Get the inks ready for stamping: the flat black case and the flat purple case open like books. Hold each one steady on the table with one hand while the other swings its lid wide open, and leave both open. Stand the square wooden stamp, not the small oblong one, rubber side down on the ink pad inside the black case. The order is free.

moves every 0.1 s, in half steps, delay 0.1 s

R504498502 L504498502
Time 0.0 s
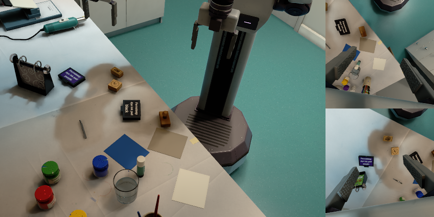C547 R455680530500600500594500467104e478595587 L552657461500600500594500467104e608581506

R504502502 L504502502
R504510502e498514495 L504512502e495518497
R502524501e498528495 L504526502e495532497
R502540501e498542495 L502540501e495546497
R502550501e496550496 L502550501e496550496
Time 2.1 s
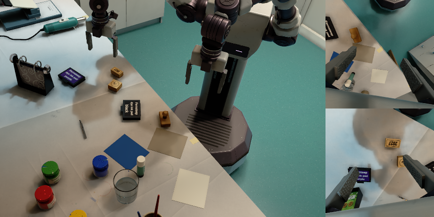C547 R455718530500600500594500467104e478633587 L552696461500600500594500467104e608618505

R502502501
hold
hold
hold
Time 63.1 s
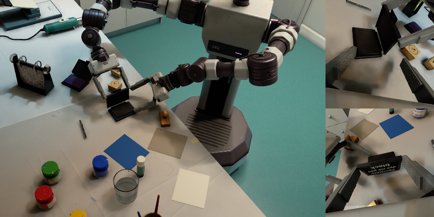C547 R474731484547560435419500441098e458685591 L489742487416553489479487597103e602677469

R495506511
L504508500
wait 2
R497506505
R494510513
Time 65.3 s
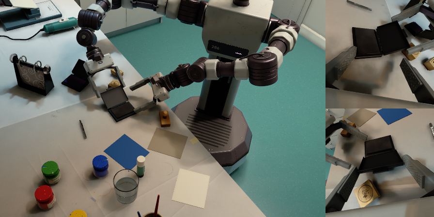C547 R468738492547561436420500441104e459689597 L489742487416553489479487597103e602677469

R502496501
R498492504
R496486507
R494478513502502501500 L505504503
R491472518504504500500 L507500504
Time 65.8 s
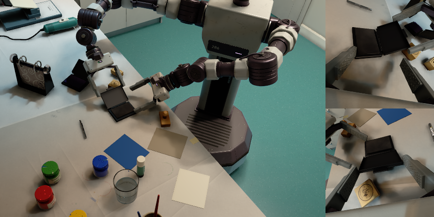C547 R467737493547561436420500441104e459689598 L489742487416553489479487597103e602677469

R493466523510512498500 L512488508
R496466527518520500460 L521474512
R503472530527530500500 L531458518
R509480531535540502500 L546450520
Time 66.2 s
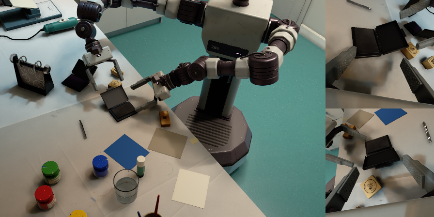C547 R466732497543565437416504447103e460689600 L491741488417554490479486597104e603675468

R514492531539550502500 L561448517e540446495
R516498530540558504500 L573448514e551448492
R515506532538562505500 L575456506e556456490
R515510532537564507500 L569464501e555468489
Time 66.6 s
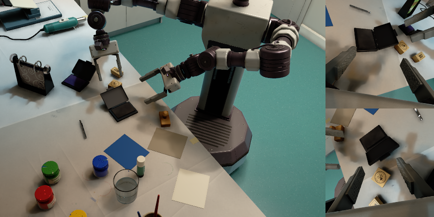C547 R467730503524579444404512476069e460687600 L501731491417554490479486597104e610666467

R515518532532564507500 L553478497e544478493
R514522529530562508500e498446459 L535484497
R512526530523556507500e504436464 L518492500
R508522529518550509500e507434463
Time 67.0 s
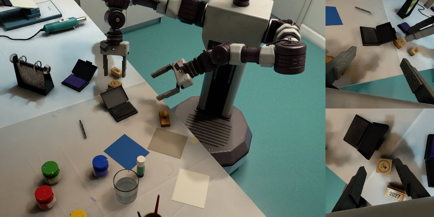C547 R470734509497591460403507523064e459677592 L512726490417554490479485597104e620660466

R508518524513538506500e506452470
R507514517508526506500e505466471
R506508510505514503500
hold
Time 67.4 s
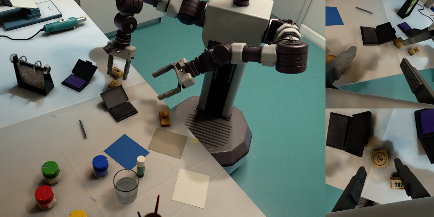C547 R471737512485594468410501544064e460671589 L512726490417554490479485597104e620660466

R504500502500502500500
hold
hold
hold
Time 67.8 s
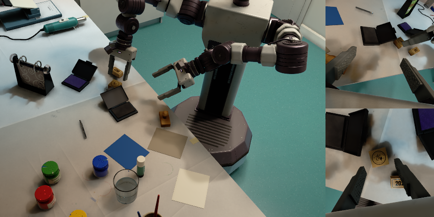C547 R471738513484594469412500547064e460670588 L512726490417554490479485597104e620660466

hold
R499506497
R497518492
R495532487503500499500
R495540484
R496538489
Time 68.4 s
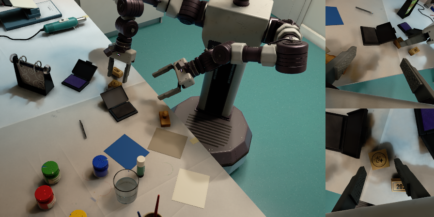C547 R470741511484594470412500547064e460670586 L512726490417554490479485597104e620660466

R500532496
R502520501 L504498502
R502510501
hold
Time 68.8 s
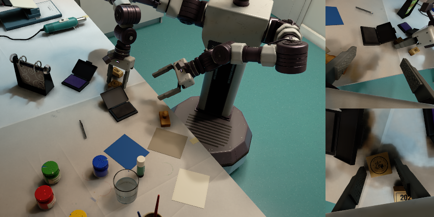C547 R470747510484594471412500547064e460672584 L512726490417554490479485597104e620660466

hold
hold
R504498502500500500460
R504498502500500500460
R502498501500500500460
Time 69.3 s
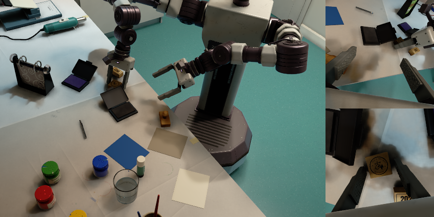C547 R470748510484594471412500547061e459672584 L512726490417554490479485597104e620660466

R502498501500500500460
R502498501500500500460
R502498501500500500490
R502498501500500500490
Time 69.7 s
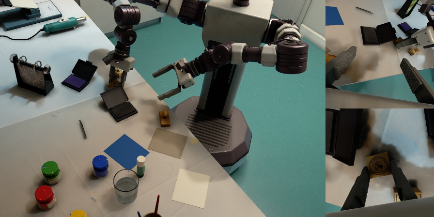C547 R470748510484594471412500547043e459672584 L512726490417554490479485597104e620660466

R502498501500500500490
hold
hold
hold
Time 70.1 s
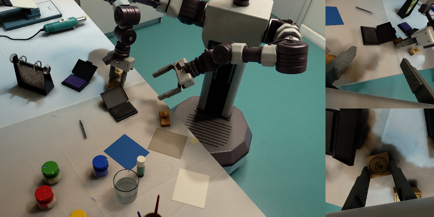C547 R470748510484594471412500547043e459672584 L512726490417554490479485597104e620660466

hold
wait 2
R499488506
R496478512
R493458514
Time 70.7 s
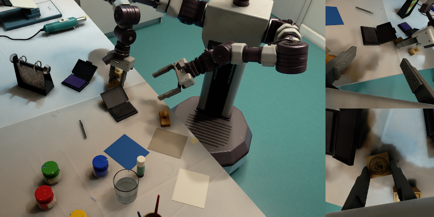C547 R469747510484594471412500547042e459672585 L512726490417554490479485597104e620660466

R494442513
R496426509500498500500e509468513
R499420502500494500500e513452509
R508424484499484502500e515444496
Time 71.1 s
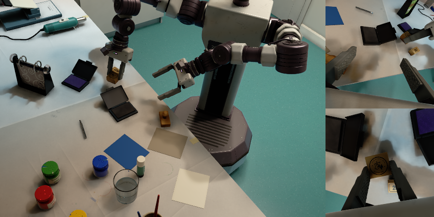C547 R468737512485594470411500546042e460671588 L512726490417554490479485597104e620660466

R516436463499472502500
R526456439502452501500
R530474421500436500500
R533490411500426500500
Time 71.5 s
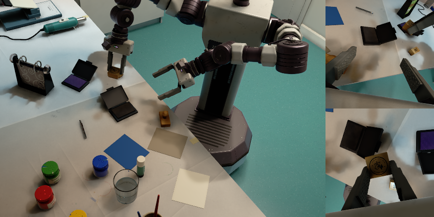C547 R471726504491594468403500525042e463661585 L512726490417554490479485597104e620660465

R534502408498422499500e512476430
R533518411498422499500e510490420
R530534417498424499500e506510416
R526552428498432499500e501530416
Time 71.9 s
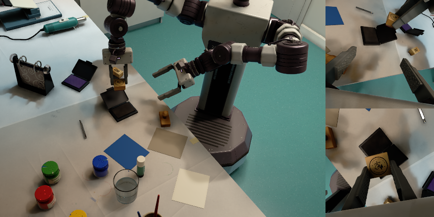C547 R477728485510594469405500470042e465657568 L512726490417554490479485597104e620660466

R522564437497440501500e501536420
R517564457497458501500
R511556472497472501500
R508542488
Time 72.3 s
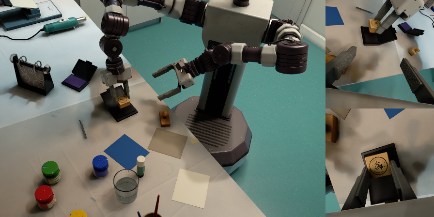C547 R480739476519594472417500444042e465661558 L512726490417554490479485597104e620660466

R504530497
R502516501500500500500
R501508503
hold
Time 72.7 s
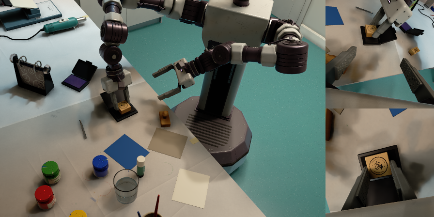C547 R480744475520594473419500441042e465665555 L512726490417554490479485597104e620660466

hold
hold
hold
R502500501500500500520
hold
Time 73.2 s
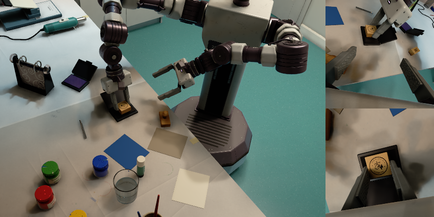C547 R480744475520594473419500441042e465665556 L512726490417554490479485597104e620660466

hold
hold
hold
hold
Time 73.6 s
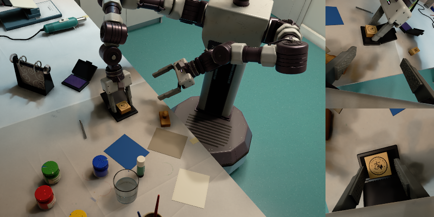C547 R480745475520594473419500441063e465665555 L512726490417554490479485597104e620660466

hold
L502496501
R502496501 L502494501
R504490502 L506482501
R504478502 L513466502
R504460502 L521440503
